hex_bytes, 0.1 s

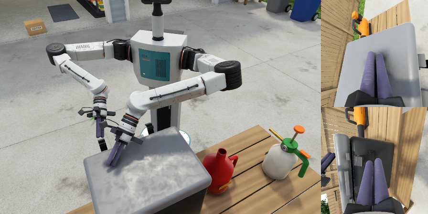R -301 769 671, 8 52 -85, -89 42 18, 9. L -194 671 454, -42 57 -71, -60 42 69, 8. Camera 1056, -1 66 75, 100 1 0

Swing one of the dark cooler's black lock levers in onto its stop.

8007F88047FC804814FFF7D4819823800800800FFF
